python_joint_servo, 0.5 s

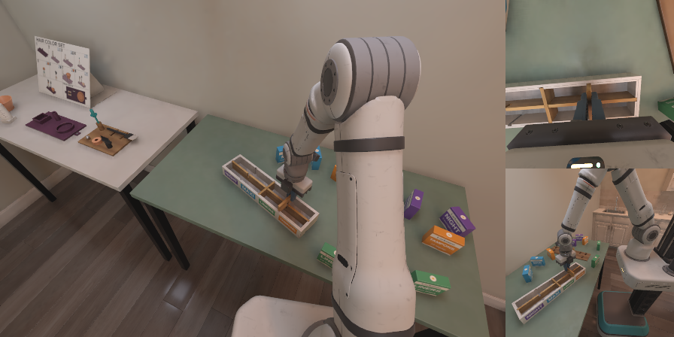R joints -14 35 119 -7 24 58, 518 103 895, 6 -4 -100, -61 -79 -1, 7. Torso joints 558. Base. Camera 2 162 1588, 67 10 -74, 15 -99 0
arm.servo_j([-0.244, 0.614, 2.071, -0.120, 0.412, 1.010])
arm.gripper.move(0.007)
torso.move(0.558)
base.move(0.000, 0.000, 0.000)

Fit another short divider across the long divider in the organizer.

arm.servo_j([-0.217, 0.657, 2.028, -0.001, 0.454, 0.871])
arm.gripper.move(0.000)
